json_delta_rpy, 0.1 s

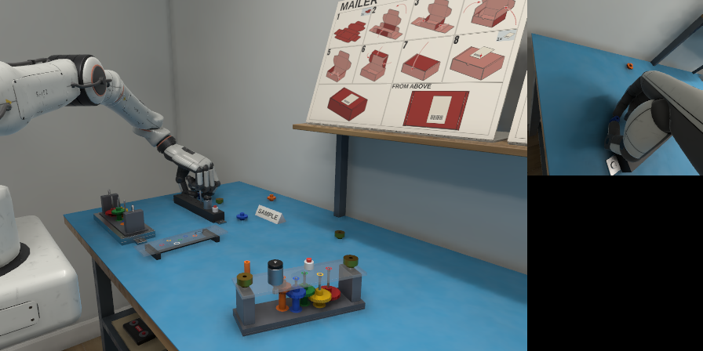R 678 467 1, 5 -4 -100, 70 -71 6, 0, tips 24 51 155, 26 81 157, 9 62 105, -14 57 94, -31 56 84. Base. Camera 93 -605 361, 61 76 -23, 78 -62 -1

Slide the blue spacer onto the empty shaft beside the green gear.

{"arm": {"thumb": {"thumb_x": 0.1, "thumb_y": -3.7, "thumb_z": -0.9}, "index": {"index_x": 0.2, "index_y": 2.1, "index_z": -0.4}}}
